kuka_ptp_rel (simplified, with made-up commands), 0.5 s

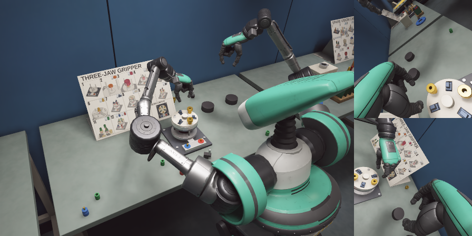R joints 114 41 -48 91 87 -103 18, 518 -158 336, 0 0 -100, 84 54 0, 21, tips 16 22 125, 15 71 126, 6 44 74, -10 40 66, -22 39 60. L joints 120 30 -91 71 134 -73 -50, 573 27 189, 0 -11 -99, -1 99 -11, 21, tips 15 -21 125, 15 -72 125, 6 -43 74, -10 -40 66, -21 -39 59. Torso joints 163. Base. Camera -220 596 840, 65 -44 -62, -54 -84 2

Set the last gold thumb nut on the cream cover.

R: PTP_REL {A1 0.16, A2 0.06, A3 0.11, A4 0.45, A5 0.13, A6 -0.18, A7 0.39}
R: GRIP(20.4)
L: PTP_REL {A1 0.19, A2 0.53, A3 0.04, A4 0.86, A5 -0.04, A6 0.20, A7 0.29}
L: GRIP(21.0)
SET_base({forward 34.9, left -43.8, turn_left 13.69})
